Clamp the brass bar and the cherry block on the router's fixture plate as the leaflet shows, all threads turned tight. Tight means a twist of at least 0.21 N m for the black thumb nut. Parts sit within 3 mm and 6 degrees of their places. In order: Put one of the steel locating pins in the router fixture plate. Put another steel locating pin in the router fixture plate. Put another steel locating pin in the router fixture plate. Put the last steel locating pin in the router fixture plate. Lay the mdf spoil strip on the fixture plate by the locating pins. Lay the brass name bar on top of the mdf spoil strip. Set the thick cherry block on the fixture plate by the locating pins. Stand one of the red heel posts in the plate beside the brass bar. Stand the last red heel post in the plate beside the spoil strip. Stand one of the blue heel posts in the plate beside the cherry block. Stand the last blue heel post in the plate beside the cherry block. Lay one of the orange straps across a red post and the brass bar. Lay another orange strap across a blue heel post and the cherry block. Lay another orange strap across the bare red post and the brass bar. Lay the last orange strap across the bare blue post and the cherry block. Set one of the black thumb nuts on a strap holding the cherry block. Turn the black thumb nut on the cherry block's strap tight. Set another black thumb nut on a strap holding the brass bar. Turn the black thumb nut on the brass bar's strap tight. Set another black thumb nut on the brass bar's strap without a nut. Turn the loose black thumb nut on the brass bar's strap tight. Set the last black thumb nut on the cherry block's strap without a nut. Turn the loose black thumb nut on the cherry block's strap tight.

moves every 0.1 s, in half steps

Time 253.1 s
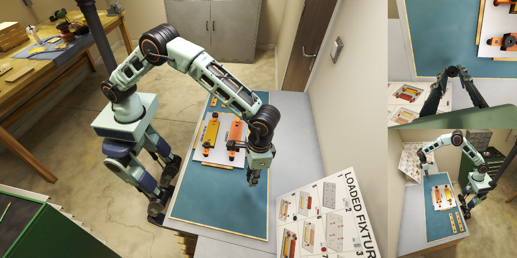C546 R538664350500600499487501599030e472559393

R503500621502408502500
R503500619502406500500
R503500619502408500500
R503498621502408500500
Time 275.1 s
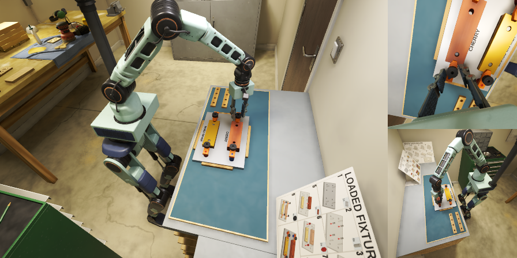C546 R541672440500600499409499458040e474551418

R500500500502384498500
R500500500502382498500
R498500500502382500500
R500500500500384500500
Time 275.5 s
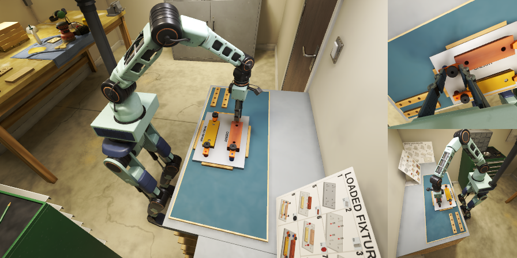C546 R541672440501600499474499403040e475554410

R502500500502390498486
R500500502502434498500
R500500500500486500500
R500500500500548502500
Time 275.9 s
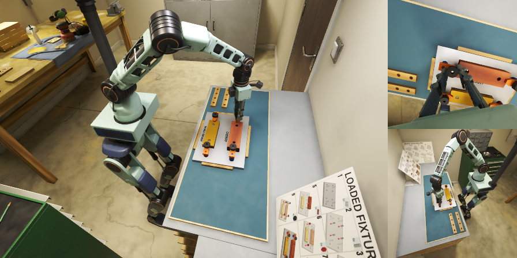C546 R541672440501600500524499403030e475556405

R500500500500596502500
R500500500498614500495
R500500500498618500500
R500502500498616502500
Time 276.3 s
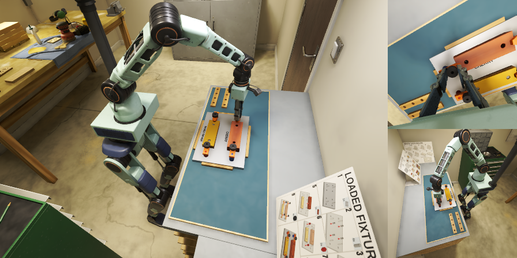C546 R541672440501600500448500414030e474552413

R500502500498618502500
R500502500496616503500
R500502500496614503500
R500502498498618502500
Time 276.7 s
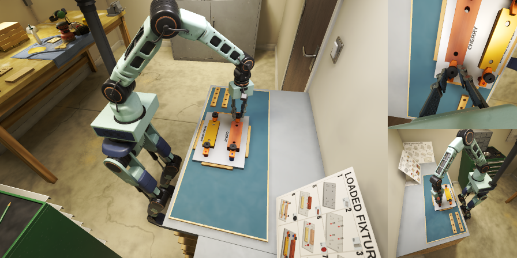C546 R541672440500600499401500486030e474550421

R500502498498618502500
R500502498498616502500
R500502498498616502500
R500502498498616502500
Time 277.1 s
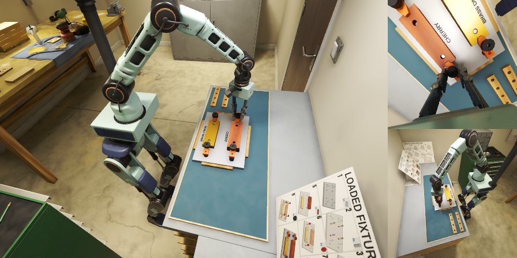C546 R541672440500600499419500559030e474549429

R500502498500618502500
R500502498500618502500
R500502498500616502500
R500502498500618502500
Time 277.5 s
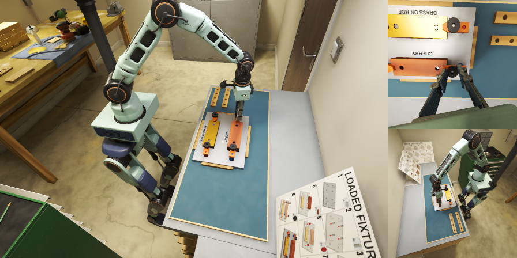C546 R541672440499600501507499600030e473549436

R500502498498616502500
R500502498498618500500
R500502498498616500500
R502502498498614500500
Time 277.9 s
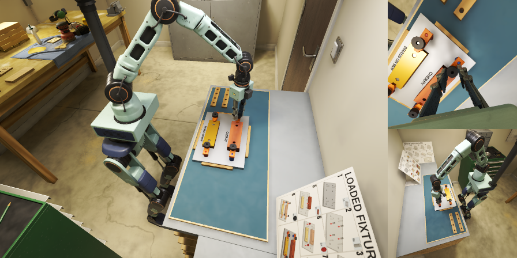C546 R541672440500600502581499558030e472549443

R501502496498616500500
R501502496498618500500
R501502496498616502500
R501502496498618502500
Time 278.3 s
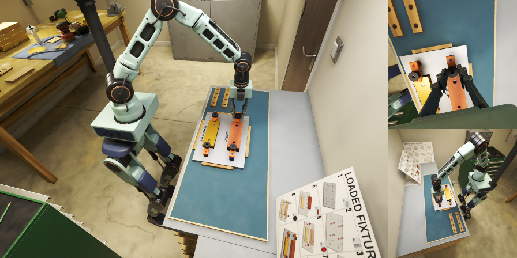C546 R541672440501600502597499474030e471550451

R501500496498610500500
R501500496498568500500
hold
hold
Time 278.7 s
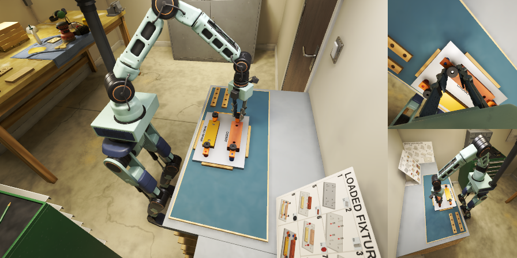C546 R541672440502600501570500429030e471551456

R501500496498500500500
hold
hold
R500500500500500500500
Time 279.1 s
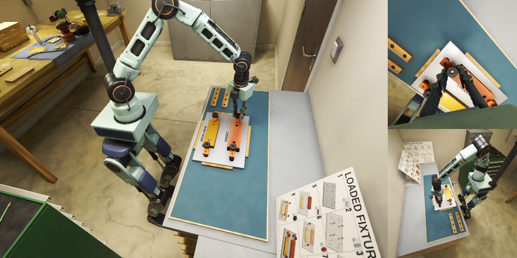C546 R541672440502600501570500428030e471551456

hold
hold
hold
R502500498500496500510
R501500496498486500500
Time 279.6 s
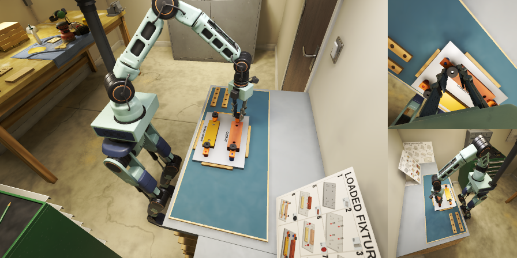C546 R541672440502600501570500429032e471551456

R501500496498448500500
R500500500500410500500
R500500502500392500500
R500500502500390500500
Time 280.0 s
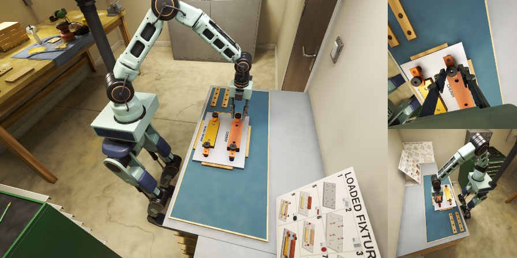C546 R541672440501600501597499477040e472550451

R500500502502388502500
R500500500502390502500
R500500500502390500500
R498500502502390500500
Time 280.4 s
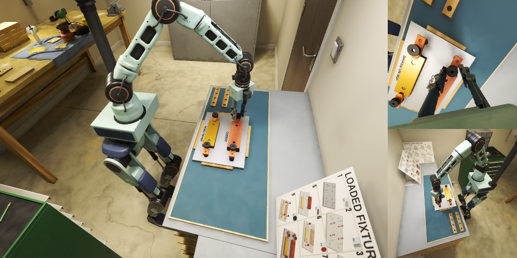C546 R541672440500600501581499558040e473549443

R498500500500392500500
R500502500500390500500
R500500500502388500500
R500500500502390500500
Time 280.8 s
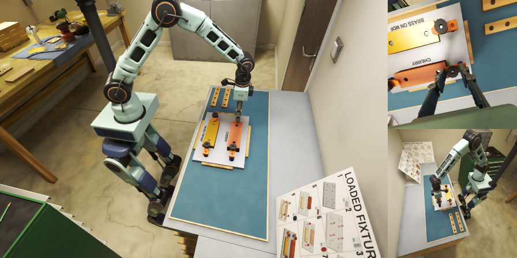C546 R541672440499600500522500598040e473549436

R500500500502388500500
R500500500500390500500
R500500500500390500500
R500500500502392500500
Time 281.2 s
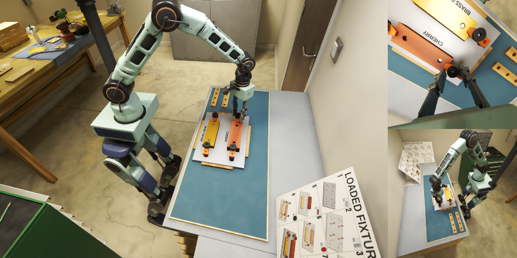C546 R541672440499600499434500575040e474549429

R500500500502390500500
R500500500502390500500
R498500502500390500500
R498500500500400500482
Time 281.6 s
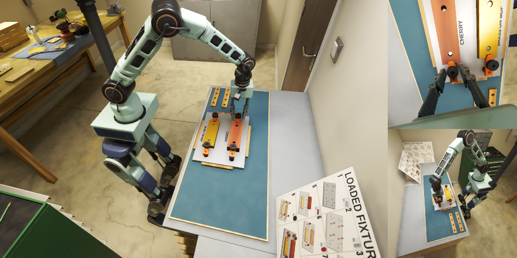C546 R541672440499600498400499501040e475551422

R500500500502438500500
R500500500502488500500
R500502500500544500500
R498502500498588500500
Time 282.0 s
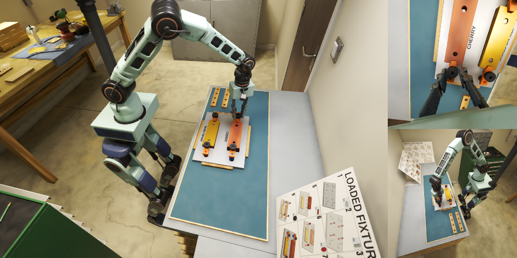C546 R541672440500600499401499487030e475551420

R500502500498608500500
R500502500498608500500
R500502500498608502490
R500502500498606502500
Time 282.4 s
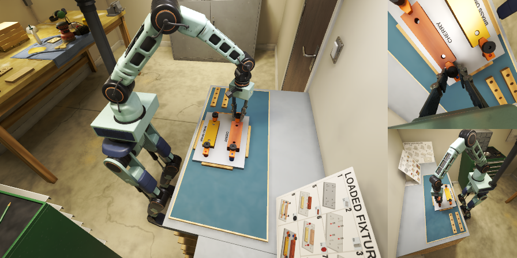C546 R541672440499600500422500563029e474549427

R500502500498610502500
R500502500498608502500
R502502498498608502500
R502502498498608502500
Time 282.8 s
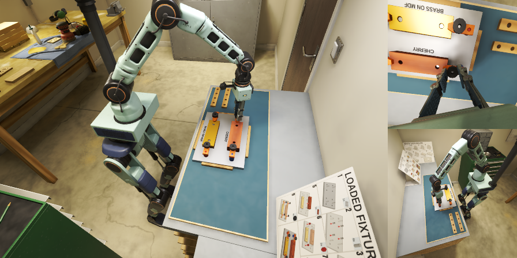C546 R541672440499600501494499600029e473549434

R502502498498606500500
R502502498498604500500
R502502498498586500500
R502502498498564500500
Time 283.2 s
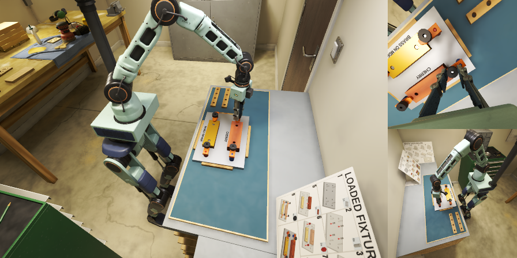C546 R541672440500600502563499578029e473549440

R501502496498552500500
R501502496498550500500
R501502496498550500500
R501502496498552502500
